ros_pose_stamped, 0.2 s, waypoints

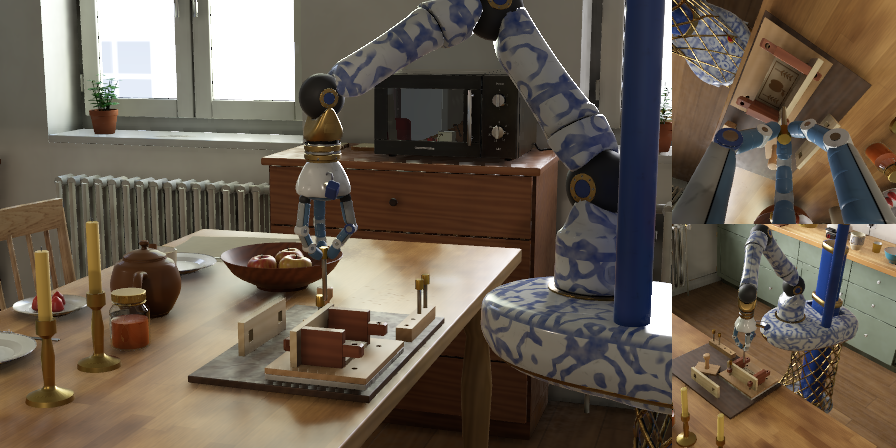R 437 234 208, 0 -1 -100, 95 30 0, 10, tips 0 -13 146, 12 7 146, -10 6 146. Base. Camera -652 1617 586, 60 -78 -19, -79 -61 -1
pose: {position: {x: 0.4368, y: 0.2343, z: 0.2076}, orientation: {x: 0.591, y: 0.806, z: -0.003, w: 0.004}}
gripper: {position: 0.0101}
thumb: {thumb_x: 0.0000, thumb_y: -0.0133, thumb_z: 0.1455}
index: {index_x: 0.0120, index_y: 0.0067, index_z: 0.1456}
middle: {middle_x: -0.0104, middle_y: 0.0062, middle_z: 0.1456}
base: {forward: 0.0000, left: 0.0000, turn_left: 0.000}

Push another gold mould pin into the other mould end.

pose: {position: {x: 0.4395, y: 0.2821, z: 0.2106}, orientation: {x: 0.591, y: 0.807, z: 0.000, w: 0.005}}
gripper: {position: 0.0000}
thumb: {thumb_x: 0.0000, thumb_y: 0.0002, thumb_z: 0.1381}
index: {index_x: -0.0069, index_y: -0.0037, index_z: 0.1337}
middle: {middle_x: 0.0078, middle_y: -0.0049, middle_z: 0.1330}
base: {forward: 0.0005, left: 0.0000, turn_left: 0.000}
